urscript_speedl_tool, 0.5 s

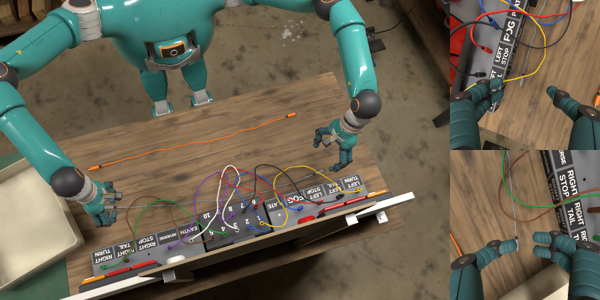R -318 1022 198, 17 98 -7, 2 -7 -100, 22, tips 0 -20 130, 12 19 130, -12 19 131. L 319 985 354, -18 96 -22, -52 10 85, 70, tips 0 44 144, 12 -43 145, -12 -43 145. Base. Camera 1110, 1 94 35, 100 -1 0

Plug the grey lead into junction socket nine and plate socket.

speedl(in_tool([-0.065, -0.034, 0.097, 0.14, -0.31, -0.07]), a=5) # right
rq_move(210) # right
set_thumb([0.000, 0.000, 0.000]) # right
set_index([0.000, 0.000, 0.000]) # right
set_middle([0.000, 0.000, 0.000]) # right
speedl(in_tool([-0.086, 0.005, 0.099, -0.30, -0.44, 0.17]), a=5) # left
rq_move(113) # left
set_thumb([0.000, 0.000, 0.000]) # left
set_index([0.000, 0.000, 0.000]) # left
set_middle([0.000, 0.000, 0.000]) # left
set_base([0.000, 0.000, 0.000])
